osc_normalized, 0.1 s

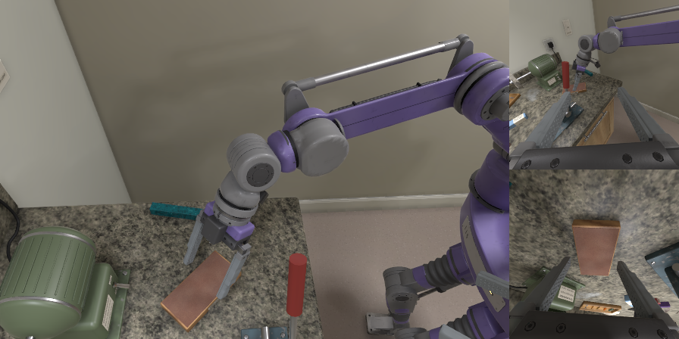R 661 151 48, 32 35 -88, -74 68 0, 80. L 342 287 276, 67 -65 -36, -71 -71 -5, 80. Camera 580 442 666, 0 -66 -75, -100 -3 2

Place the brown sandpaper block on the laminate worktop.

[0.008, 0.011, -0.038, -0.003, 0.003, 0.026, -1.00, 0.000, 0.000, 0.000, 0.000, 0.000, 0.000, -1.00]
